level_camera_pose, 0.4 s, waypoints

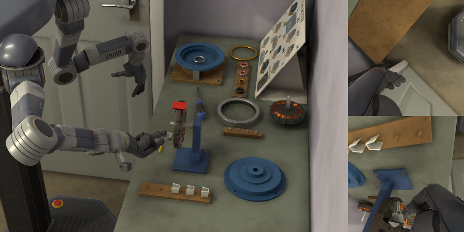R -38 1146 1373, 85 -14 51, 1 97 26, 7, tips 16 30 125, 16 60 126, 7 44 66, -10 41 59, -22 40 54. L -204 1339 1936, -67 68 31, -68 -73 12, 96, tips 15 12 123, 21 -106 124, 4 -106 125, -12 -107 122, -28 -104 102. Base. Camera 2082, 0 61 79, 100 0 0
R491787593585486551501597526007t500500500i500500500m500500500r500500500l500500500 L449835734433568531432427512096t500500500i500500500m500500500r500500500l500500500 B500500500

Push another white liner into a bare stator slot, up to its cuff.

R491787592585486551503598521000t500509498i501493497m500501500r500501499l500501499
